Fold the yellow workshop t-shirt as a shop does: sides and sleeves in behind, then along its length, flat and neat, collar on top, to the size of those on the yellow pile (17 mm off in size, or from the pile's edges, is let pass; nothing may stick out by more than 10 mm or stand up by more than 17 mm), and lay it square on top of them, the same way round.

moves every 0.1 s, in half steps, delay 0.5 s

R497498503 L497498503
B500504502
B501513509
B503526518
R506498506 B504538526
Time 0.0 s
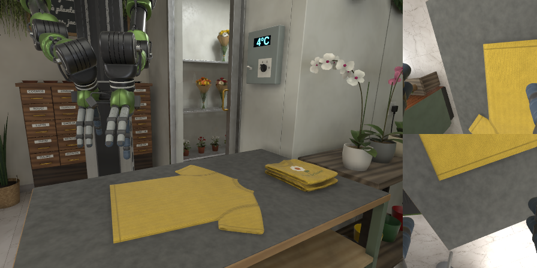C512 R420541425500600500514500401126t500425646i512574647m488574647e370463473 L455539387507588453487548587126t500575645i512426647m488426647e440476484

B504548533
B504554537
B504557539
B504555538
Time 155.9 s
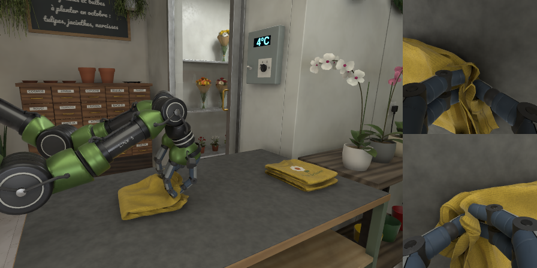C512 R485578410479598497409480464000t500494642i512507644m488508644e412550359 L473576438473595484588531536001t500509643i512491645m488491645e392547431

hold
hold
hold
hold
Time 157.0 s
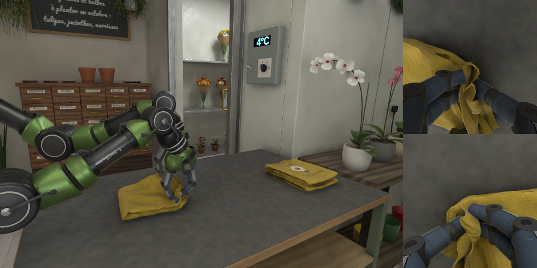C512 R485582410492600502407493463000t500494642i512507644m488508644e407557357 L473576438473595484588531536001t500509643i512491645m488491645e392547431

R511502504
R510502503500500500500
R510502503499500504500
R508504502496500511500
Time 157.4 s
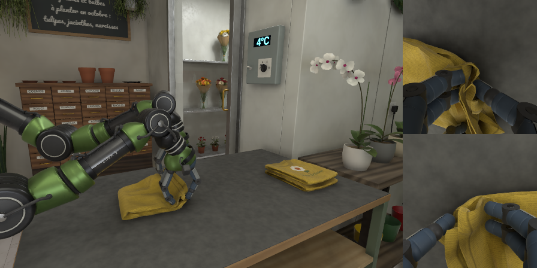C512 R487582411499600505407501463039t500471646i512528647m488527647e405559356 L473576438473595484588531536001t500509643i512491645m488491645e392547431

R508506502493500517500
R506510502491500520500
R504510501491500522500
R502508501494500519500
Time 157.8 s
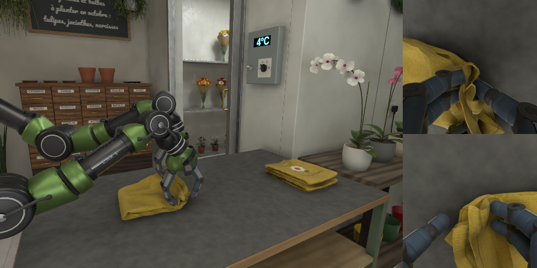C512 R489583412501600506407503463046t500468646i512531647m488531647e405559356 L473576438473595484588531536001t500509643i512491645m488491645e392547431

R500506500495500515500
R501504498496500511500
R501504498
R499502497
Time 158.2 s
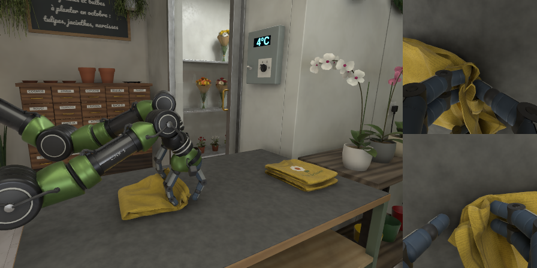C512 R490584412494600503407495463046t500468646i512531647m488531647e409554358 L473576438473595484588531536001t500509643i512491645m488491645e392547431

hold
hold
hold
hold
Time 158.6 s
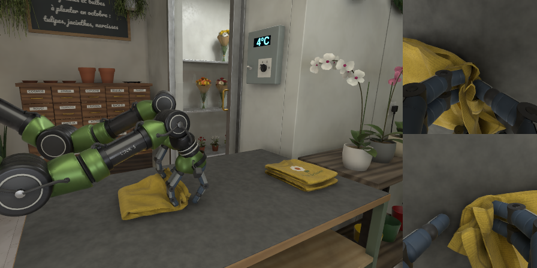C512 R491585412484599499408485463046t500468646i512531647m488531647e413549360 L473576438473595484588531536001t500509643i512491645m488491645e392547431

hold
Rt500501500
Ri500500499
hold
R496500499499500504500t500507500i500493500m500493500
R490500497494500513500t500512500i500489500m500488500
R485502495491500520500t500512500i500489500m500488500
R485502495490500524500t500502500i500499500m500499500
R487502494491500522500t500505499i500496500m500496499
R487502494491500520500t500508497i500494498m500493498
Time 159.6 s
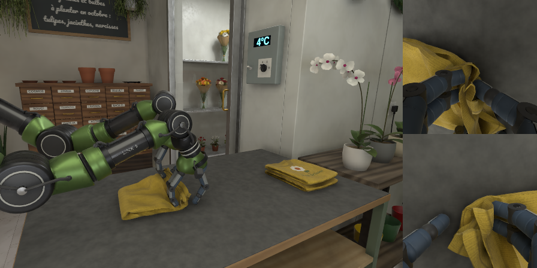C512 R491586412483599499408484463046t500468646i512531646m488531647e414548360 L473576438473595484588531536001t500509643i512491645m488491645e392547431

R487504494492500518500i500493498
R489502494495500517500
R491498495495500515500t500503500i500497500
R491498495496500513500m500498500
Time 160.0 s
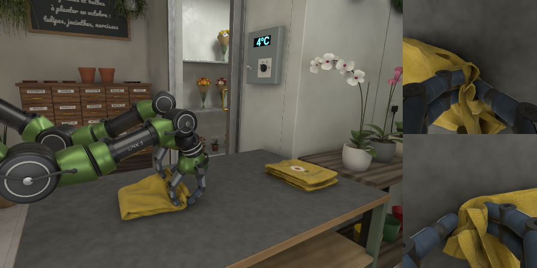C512 R489585412474596495410474464027t500478646i512522646m488522647e416544361 L473576438473595484588531536001t500509643i512491645m488491645e392547431

R490498497496500511500t500502500i500498500m500498500
Rt500503500i500497500m500497500
hold
Ri500497500m500498500
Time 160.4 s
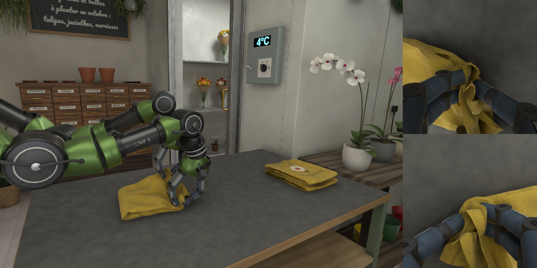C512 R487586411464593491414463465013t500486643i512516645m488515645e419538363 L473576438473595484588531536001t500509643i512491645m488491645e392547431

Ri500499500
Rt500500501m500499500
Rt500499501i500501501m500500501
hold
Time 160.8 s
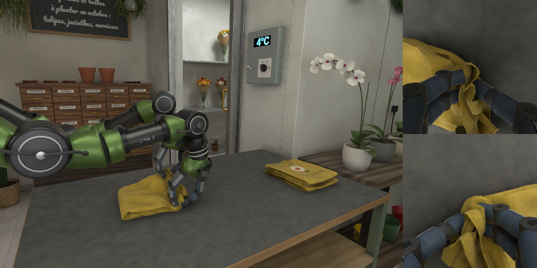C512 R486586410458590489416457466007t500488644i512513645m488513645e422532364 L473576438473595484588531536001t500509643i512491645m488491645e392547431

hold
hold
hold
hold
Rt500499501
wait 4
R495496496501500496500
R491492495503500490500t500498500i500501500m500501500
R489492494505500485500t500494500i500504500m500505500
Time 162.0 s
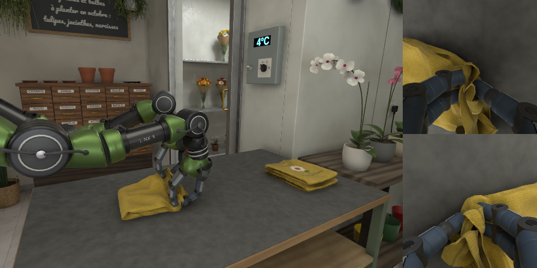C512 R486586410458590489416457466008t500488645i512513646m488513646e422532364 L473576438473595484588531536001t500509643i512491645m488491645e392547431

R487494496506500481500t500491500i500508500m500508500
R489496496509500478500t500492500m500508500
R490500497510500476500
R493504496510500476500
R493506496509500478500
R495504496505500483500
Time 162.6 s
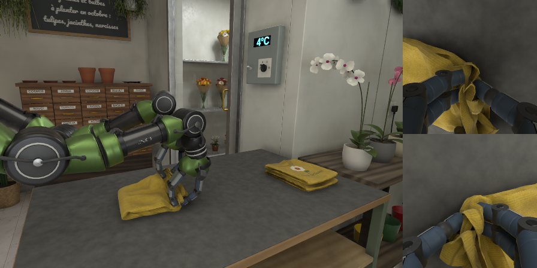C512 R486585410462592490415461466012t500485645i512515646m488514646e420537363 L473576438473595484588531536001t500509643i512491645m488491645e392547431

hold
Rt500499501m500502501
Ri500501501
hold
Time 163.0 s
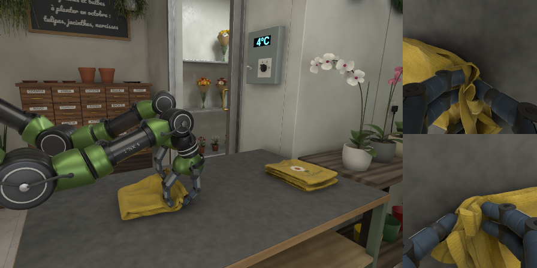C512 R485586410473596495410474464026t500477645i512521646m488521646e414548360 L473576438473595484588531536001t500509643i512491645m488491645e392547431

hold
hold
Rt500498501i500501500
hold
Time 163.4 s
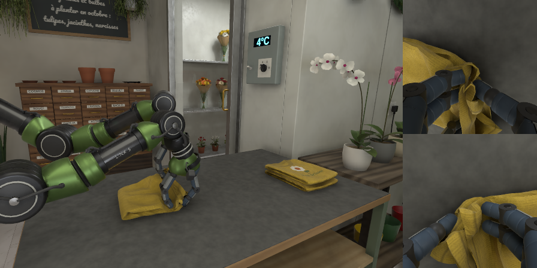C512 R485586410481598498409481464026t500478645i512521646m488521646e410553358 L473576438473595484588531536001t500509643i512491645m488491645e392547431

hold
Rt500497500m500502501
R496502499499500502500t500505500i500495500m500496500
R492502498498500508500m500495500
R489502494496500513500t500505500i500495500m500495500
R487502494495500517500t500506500i500494500m500495500
R489502494495500517500t500506500i500495500m500495500
R489504494492500518500t500506500i500494500m500495500
R491504495492500518500t500506500i500494500m500495500
R490504497493500517500t500507500i500494500m500494500
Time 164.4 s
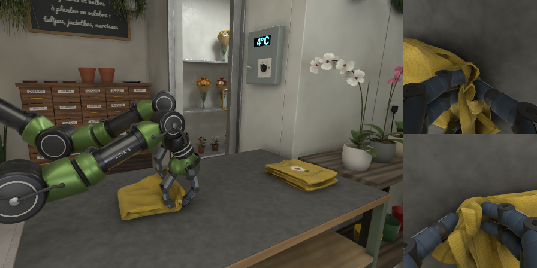C512 R485586410479598497409480464020t500481646i512519647m488519647e411552359 L473576438473595484588531536001t500509643i512491645m488491645e392547431

R490504497494500513500t500507499i500493499m500494499
Rt500502499i500493499m500494499
R495504496498500506500i500492499m500493499
R495504496i500492499
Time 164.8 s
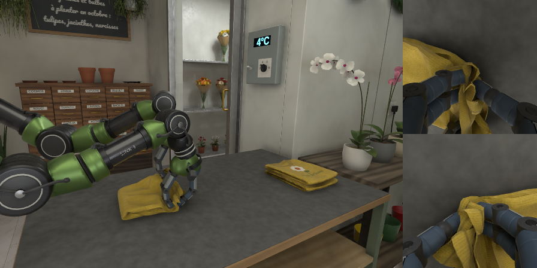C512 R483586409472596495411472464011t500485646i512514647m488514647e413549360 L473576438473595484588531536001t500509643i512491645m488491645e392547431

Ri500494499m500493499
Rt500506498i500495497m500496498
Rt500510496i500492496m500494497
Rt500512495i500491495m500492496
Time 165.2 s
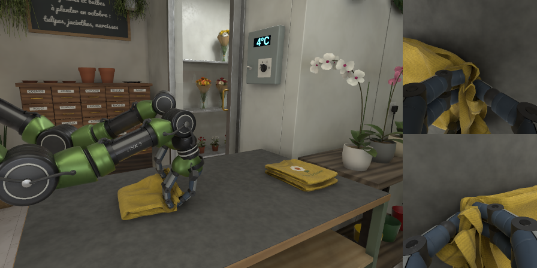C512 R483586409465593491413465465005t500488647i512510648m488511647e415545361 L473576438473595484588531536001t500509643i512491645m488491645e392547431

Ri500491496
Rt500511496
hold
hold
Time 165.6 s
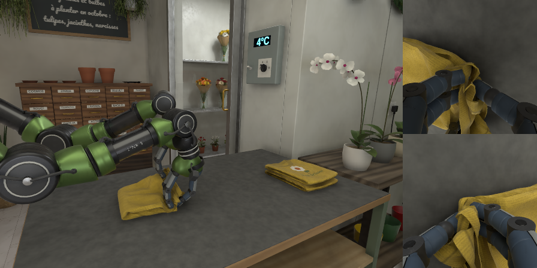C512 R482586409464593491414464465004t500487646i512508648m488509648e416544361 L473576438473595484588531536001t500509643i512491645m488491645e392547431

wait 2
R496502499t500513495i500489496m500490496
R496500499t500520490i500483492m500484493
Rt500527485i500478488m500479489
Ri500478488
hold
Rm500479490
R496498499
R494494498501500498500
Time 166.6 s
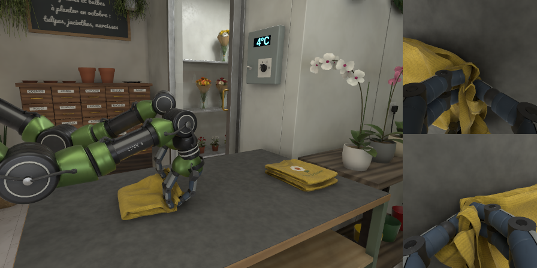C512 R482586409464593491414463465001t500489645i512507647m488508647e416544361 L473576438473595484588531536001t500509643i512491645m488491645e392547431

R493486496
R491480495501500496500
R491472495502500494500
R490468497502500494500i500479489
R490466497502500494500
R490468497502500494500
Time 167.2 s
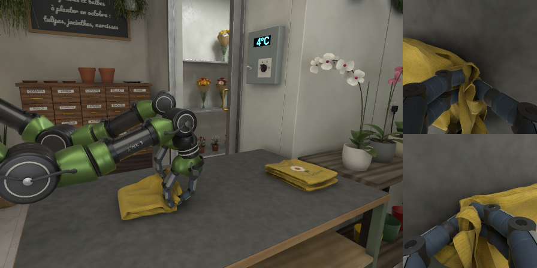C512 R482585409464593491413464465000t500490645i512506647m488508647e416544361 L473576438473595484588531536001t500509643i512491645m488491645e392547431

R492474498
R495480496
R496488499501500498500
hold
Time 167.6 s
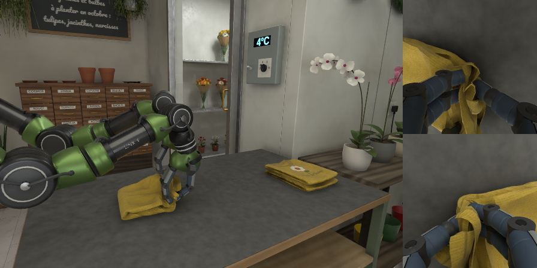C512 R481581408467594492413466465000t500490645i512505647m488507647e415546361 L473576438473595484588531536001t500509643i512491645m488491645e392547431

R498496499
hold
hold
hold
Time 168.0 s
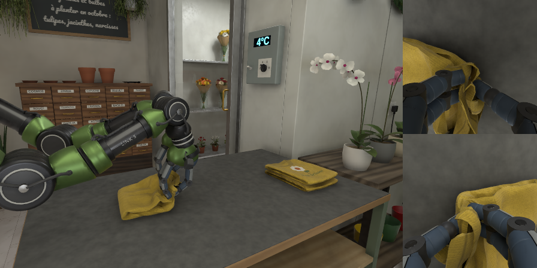C512 R480577408469595493412468465000t500490645i512505647m488507647e414547360 L473576438473595484588531536001t500509643i512491645m488491645e392547431

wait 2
R496494501 L497494495
R495490503501500498500 L496490492501500498500
R491480508501500496500 L496480486
R486470510 L495472482501500496500
R480458517504500495500 L496460473502500494500
R476448522504500493500 L494450467502500492500
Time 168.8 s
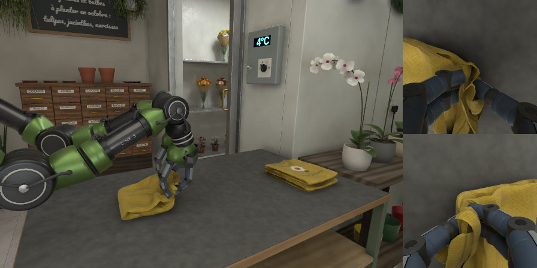C512 R480577408469595493412469465000t500490645i512505647m488507647e414547360 L473576438473595484588531536001t500509643i512491645m488491645e392547431

R471438526505500491500 L492442460505500491500
R498498499500500500500 L498498499500500500500
Li500515493
hold
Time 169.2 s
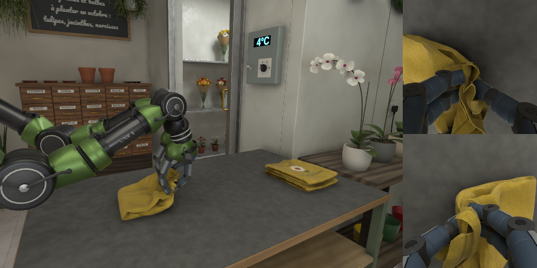C512 R479573410471595494411471464000t500490645i512505647m488507646e413547361 L473572435475595484589529536001t500509643i512491645m488491645e392547430

hold
hold
hold
hold
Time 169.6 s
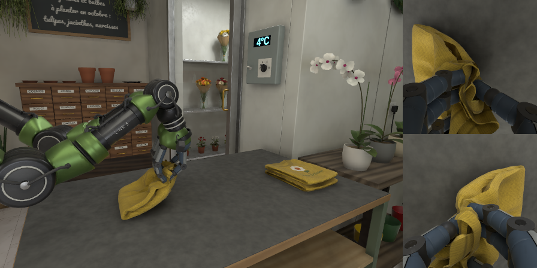C512 R477568412474596495411474464000t500490645i512505647m488507646e412547363 L472568432477596485589527536001t500509643i512491645m488491645e392547427

hold
hold
hold
hold
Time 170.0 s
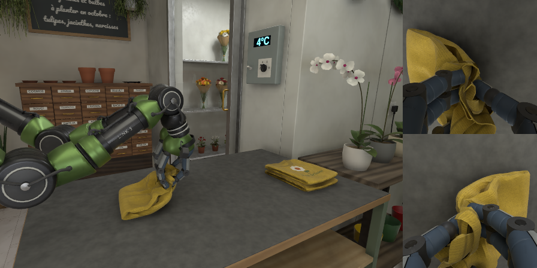C512 R478571411472596494411472464000t500490645i512505647m488507646e413547362 L473570434476596484589529536001t500509643i512491645m488491645e392547429

hold
hold
hold
hold
hold
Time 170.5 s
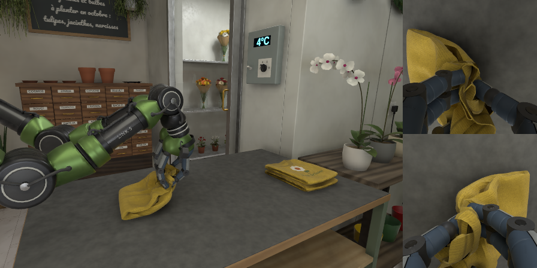C512 R478571411472596494411472464000t500490645i512505647m488507646e413547362 L473570434476596484589528536001t500509643i512491645m488491645e392547429

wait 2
R497494495501500498500 L493494502501500498500
R495488490501500496500 L488488505501500496500
R490478484502500492500 L480478504502500492500
R487470481504500489500 L474468502504500489500
R481464479506500487500 L466462500506500487500
R478460478507500485500 L461458498507500485500
R473460479507500485500 L458458495507500485500
R471460480505500485500 L456460492507500483500
R468462483505500485500 L455462490507500483500
